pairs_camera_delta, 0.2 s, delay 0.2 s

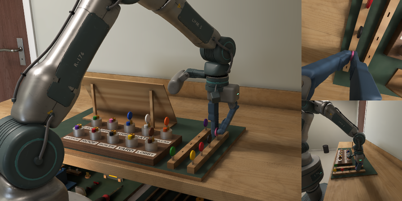R 197 94 1162, 4 95 30, -87 -11 49, 4. Camera 498, -5 -95 -30

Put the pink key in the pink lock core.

position x=-12 y=-46 z=-11 rotation rx=+0.1 ry=+0.0 rz=-0.1 grip=-4
